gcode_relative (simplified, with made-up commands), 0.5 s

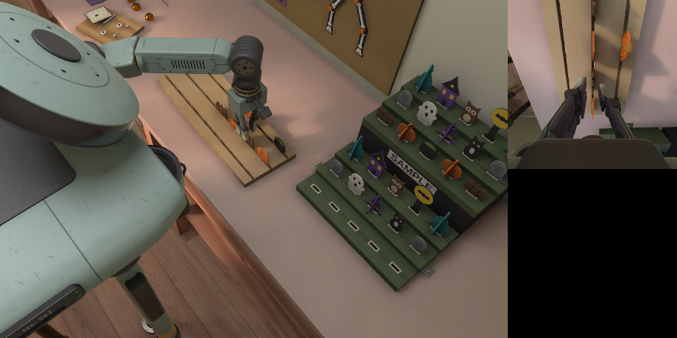R 560 102 884, 0 0 -100, 100 -10 0, 20. Base. Camera 73 -475 1800, 37 42 -83, 75 -66 1

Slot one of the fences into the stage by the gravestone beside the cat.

G91 G1 X0.6 Y-0.5 Z-35.1 A0.0 B0.0 C0.0 S0.5
